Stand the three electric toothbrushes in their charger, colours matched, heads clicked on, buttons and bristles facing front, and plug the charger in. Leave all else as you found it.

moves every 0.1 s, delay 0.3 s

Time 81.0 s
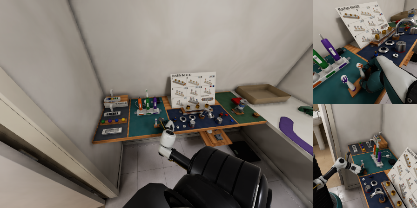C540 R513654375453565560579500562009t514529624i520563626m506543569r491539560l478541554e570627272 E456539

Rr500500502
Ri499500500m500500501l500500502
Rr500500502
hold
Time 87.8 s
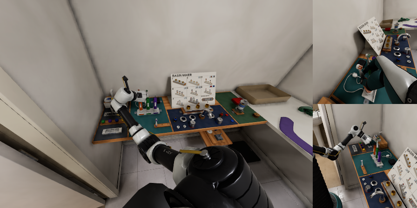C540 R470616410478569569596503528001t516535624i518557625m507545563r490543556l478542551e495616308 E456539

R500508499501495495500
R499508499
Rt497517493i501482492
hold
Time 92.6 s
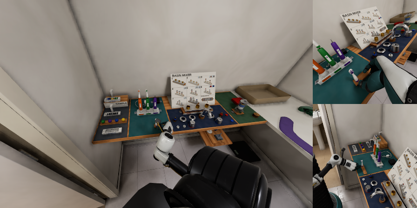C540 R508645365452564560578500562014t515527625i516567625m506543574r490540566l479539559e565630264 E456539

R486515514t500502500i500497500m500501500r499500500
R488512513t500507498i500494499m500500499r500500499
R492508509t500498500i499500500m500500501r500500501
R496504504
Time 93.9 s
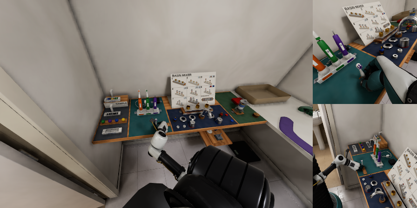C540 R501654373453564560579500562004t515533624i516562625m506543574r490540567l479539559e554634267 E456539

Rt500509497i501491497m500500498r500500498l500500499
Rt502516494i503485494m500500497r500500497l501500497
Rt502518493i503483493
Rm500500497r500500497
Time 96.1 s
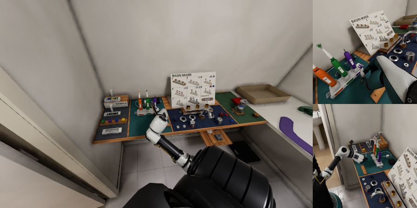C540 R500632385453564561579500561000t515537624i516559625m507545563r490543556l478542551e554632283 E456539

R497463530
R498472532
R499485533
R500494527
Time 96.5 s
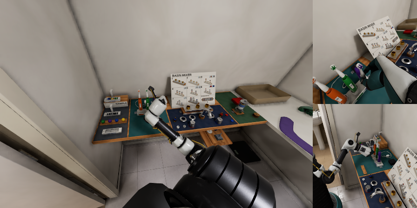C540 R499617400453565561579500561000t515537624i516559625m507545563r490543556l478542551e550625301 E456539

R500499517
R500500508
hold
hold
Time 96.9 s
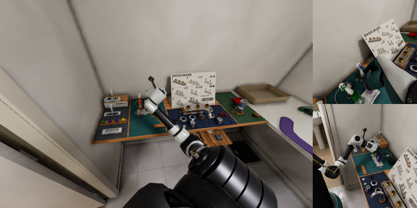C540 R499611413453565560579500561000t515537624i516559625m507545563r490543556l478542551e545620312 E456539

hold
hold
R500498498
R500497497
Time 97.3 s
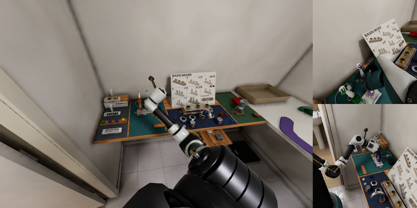C540 R499612415453564561579500561000t515537624i516559625m507545563r490543556l478542551e544619313 E456539

hold
hold
hold
R500499499500503500500
R499500499500506499500
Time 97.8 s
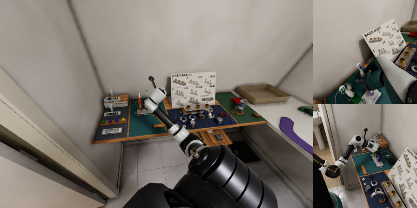C540 R499611414453564561579500561000t515537624i516559625m507545563r490543556l478542551e544619312 E456539

R498500498499507499500
R498500498499507499500
R499501499500505500500
R500503499500503500500
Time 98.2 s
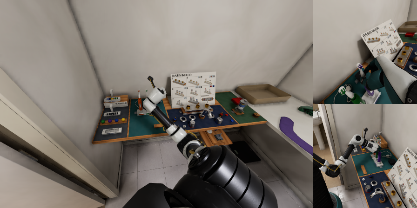C540 R499612414457565563582499557000t515537624i516559625m507545563r490543556l478542551e541620312 E456539

R500504498
R500505498501499499500
R500506498502496496500
R500506498503494494500
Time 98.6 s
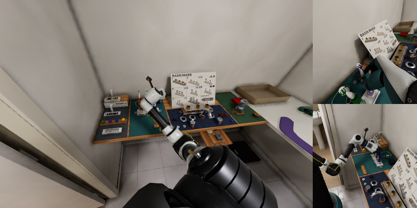C540 R499613414462566565586499551000t515537624i516559625m507545563r490543556l478542551e536621312 E456539

R499507499505493493500
R500509499505492492500
R500509499504492493500
R500509499502495495500
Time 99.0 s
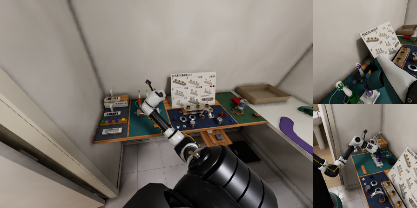C540 R499616414462565565582492556000t516537624i516559625m507545563r490543556l478542551e538623310 E456539

R500506500501497497500
hold
hold
Rt498515495i503483494
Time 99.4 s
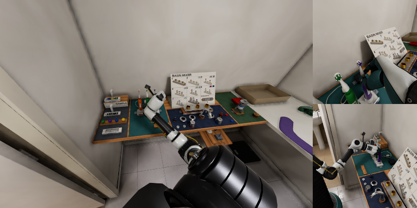C540 R499618414461565566576481563000t518537623i516559625m507545563r490543556l478542551e542624307 E456539

R499503500499501500500
R499501499498502502500
R500498499497504504500
R500498500496507506500
R499498500495508508500
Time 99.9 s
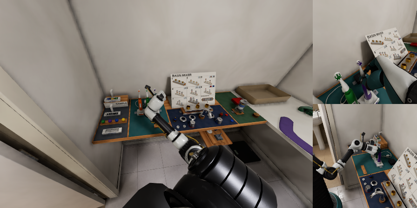C540 R499618414461565566575481563000t518537623i516559625m507545563r490543556l478542551e543624307 E456539

R499498499495507507500
R499498499496505505500t499512496i502487495
Rt501504499i501495499
Rt501499500i500501500
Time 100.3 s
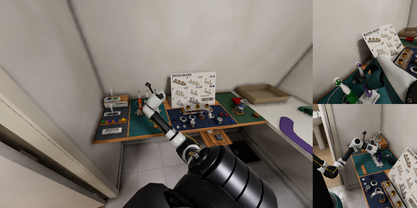C540 R499618414461565565582491557000t516537624i516559625m507545563r490543556l478542551e539623308 E456539

R500499499500501500500t502497500i500503500
Ri499503500
hold
Rt500499500
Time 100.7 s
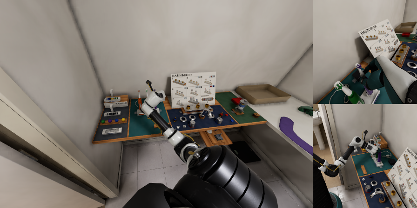C540 R499618414461566565584497554001t516536624i516560625m507545563r490543556l478542551e537623310 E456539

Ri500499500
R500496498t500498500i500501500
R503492493t499497500m500499503r500498502l500499502
R506486488500499500500t499493500i500506500m500500504r500499504l501498503
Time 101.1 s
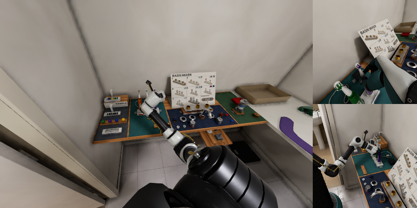C540 R499618414462566565585497553005t517533624i515562625m507545563r490543556l478542551e537623309 E456539

R508479486499496499500t499483500i500516500m500497506r500498507l501498505
R506474488498493498500m500499507l500499503
R500476498496489497500m500500506r500500504l500500502
R494479509495484496500m500501505r500500502l500500502
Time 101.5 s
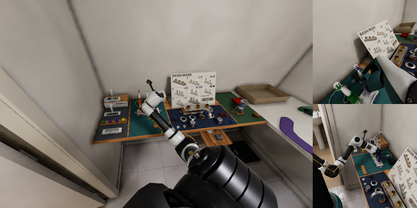C540 R501615412461566565585497553009t516530624i516564625m507544565r490542558l478541553e540623309 E456539

R491482514495482496500r500500502
R491484512495482496500r500500502
R491487508495482496500r500500502l500500502
R490488505496482495500r500499501
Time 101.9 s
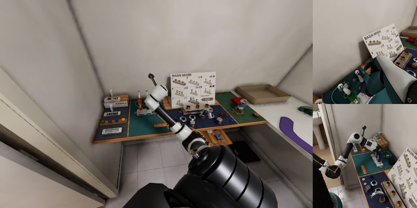C540 R501606411454570554574497567030t515515624i516579625m507543572r490541563l478540556e548616315 E456539

R490491502497482495500r500499501
R490493500497482495500l501500501
R491494498497482495500
R492495497498482496500
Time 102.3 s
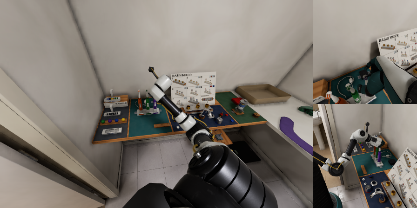C540 R496601415447577535553498584031t516515624i516579625m507543574r490541566l478539559e551608322 E456539

R494495496498482495500
R496495495499482495500
R497495495499482495500
R499496495499483495500
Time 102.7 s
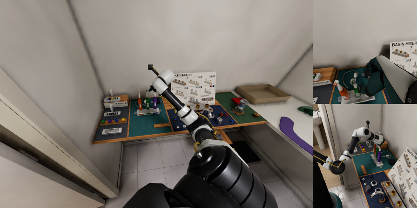C540 R492600414446582517528499596031t516515624i516579625m507543574r490540566l479539560e554602325 E456539

R499504495499487496500
R498513496500492498500
R498517498
R499517499
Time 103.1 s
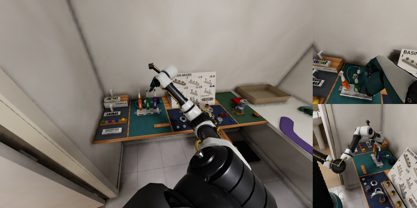C540 R491599412450587501502500600031t516515624i516579625m507543574r490540566l479539560e556597328 E456539

R499516499500500500500
R499515499
R499520499m499501502
R499523500
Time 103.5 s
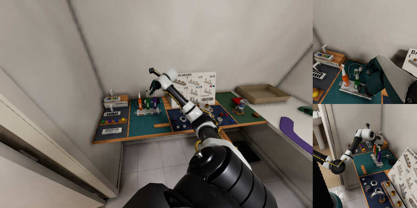C540 R491606411452587497494500600031t516515624i516579625m507543574r490540566l479539560e557599326 E456539

R499523500
hold
R498519500
Rm501501506
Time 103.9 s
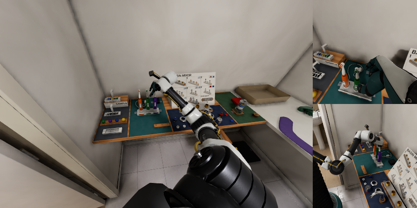C540 R491608413452588500494497600031t516515624i516579625m506543570r490540566l479539560e557601327 E456539

hold
R497516499m501501507
R499501498m500501508
R497485497497500501500m500501508
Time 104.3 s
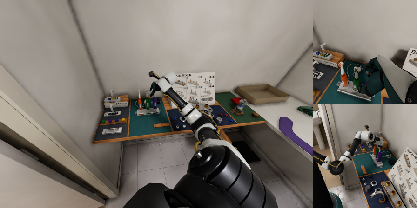C540 R491608413453588501494496600031t516515624i516579625m506544569r490540566l479539560e557601327 E456539

R482480496498500502500m499500508r500501501
R467483493m500499501
R463492491m500499497r500501500
R469499492r500500499
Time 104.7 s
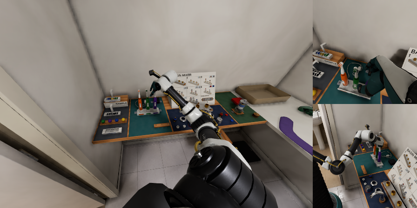C540 R491606411453588498494499600032t516515624i516579625m507544576r490540566l479539560e557599326 E456539

R482507496m500500497
R494514499
R501516500
R501515500
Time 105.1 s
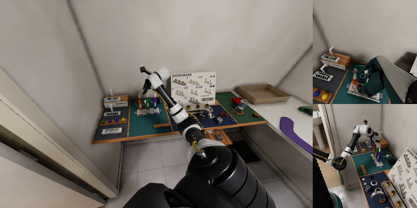C540 R478603409452588497494500600031t516515624i516579625m506543576r490541566l479539560e539605327 E456539

R499519500r500500501
R498523500
R498519500
Rr499500503
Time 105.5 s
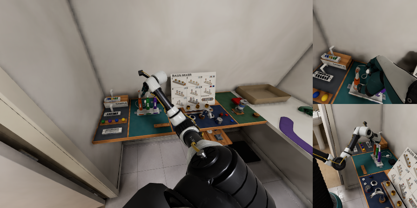C540 R476607410452588499494498600031t516515624i516579625m506543573r490540565l479539560e537608326 E456539

Rm500500503
R497519499m500500504
Rr500500504
Rm500500505
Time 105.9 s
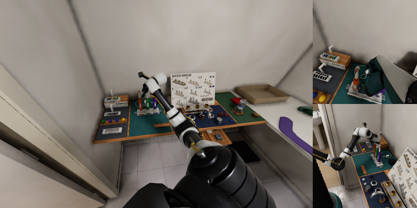C540 R476608411453588501494496600031t516515624i516579625m506543572r490540564l479539560e537608327 E456539

R497513499
R499497498m500501505r500500504
R495484497497500502500
R480480496
R467484493499500501500m500500498r500500499
R465493492r500500498
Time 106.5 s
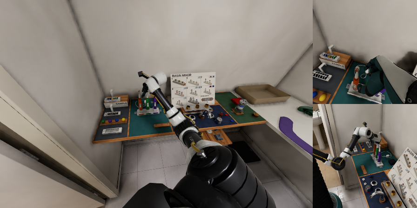C540 R477607410453588499494498600031t516515624i516579625m506543575r490540567l479539560e537607327 E456539

R473501494
R486510497m500500499r500500498
R496514499
R500515499
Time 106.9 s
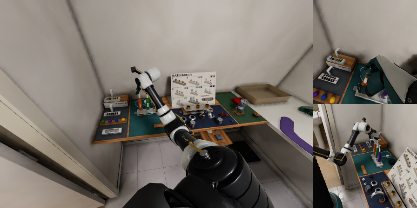C540 R465602407452588497494500600032t516515624i516579625m506544576r490540568l479539560e523607326 E456539

R499515498
R497520497m500500501
R496523497
R497522498r500500501
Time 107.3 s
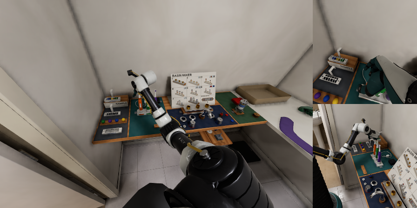C540 R462606408452588498494499600031t516515624i516579625m506544574r490540566l479539560e519609324 E456539

R498519499496500501500
Rm501500503r500500502
hold
R497514499
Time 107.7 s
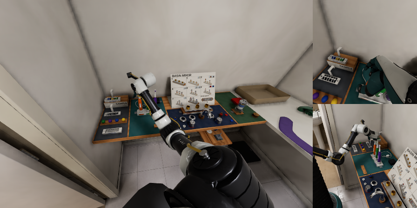C540 R461608409453588501494496600031t516515624i516579625m506543572r490540565l479539560e519611325 E456539

R499497498496500501500m501500504r499501503
R499483497497502502500t499505500i499495500m500500502r499501502
R498476496499507504500r499500500
R497477493499513505500i500495500r500500499
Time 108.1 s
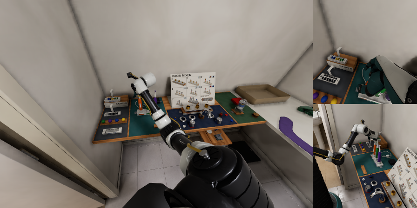C540 R462608409453588500494496600031t516515624i516579625m506543573r491540565l479539560e519610325 E456539

R495483490500516505500t500501500i500499500m500500499
R494486490501517505500t501506499i501493499m500500498r500500498l500500499
R495489492500517504500t500499500i500499500m500500499r500500499l500499500
R495490494500515504500t501507499i501492499m500500499r500500499l500500499
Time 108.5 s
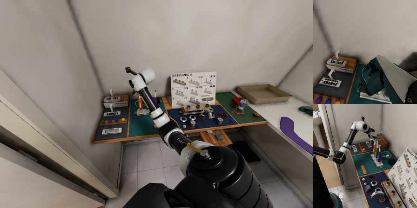C540 R461601406450586503505500600025t515519624i515574625m506543575r490540567l479539560e516609323 E456539

R496493496501511503500t500499501i500502501m500500501r500500501l500500501
R498496496501507501500
R500497497500503500500
hold
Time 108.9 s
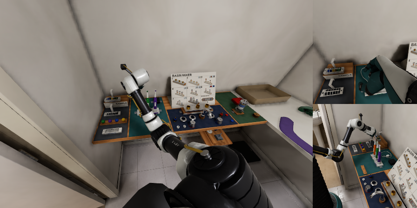C540 R459596404446583516529500596021t515521624i515571625m506543573r490540565l479539559e507611320 E456539

hold
R500498499500500500500
B501499499
B507496497
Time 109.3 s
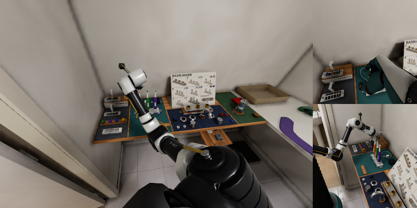C540 R459595403447582520535500594022t515521624i516572626m506543574r490540566l478539560e505611318 E456539

B516491494
B525485490
R498503504 B532480487
B538476486
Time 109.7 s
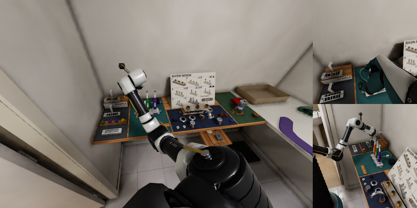C540 R458595404446582521535500594022t515521624i516572626m506543574r490540566l478539560e504611319 E456539

B541474485
B540475484
B536478485
B532480487
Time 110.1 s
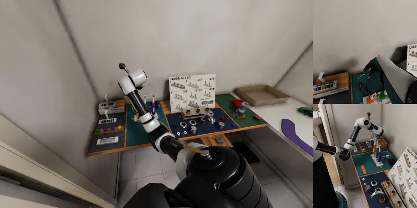C540 R459596404446582520535500594022t515521624i516572626m506543574r490540566l478539560e505611316 E456539

B524485490
B515491494
hold
hold
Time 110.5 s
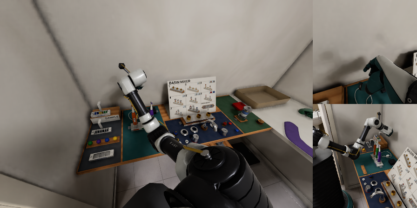C540 R459596403447582520535500594022t515521624i516572626m506543574r490540566l478539560e505611315 E456539

hold
hold
hold
hold
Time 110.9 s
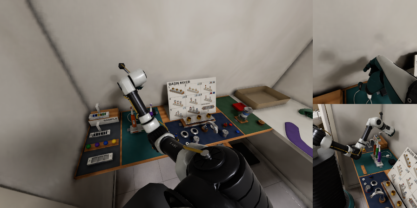C540 R459595402446582520535500594022t515521624i516572626m506543574r490540566l478539560e505611318 E456539

hold
hold
hold
hold
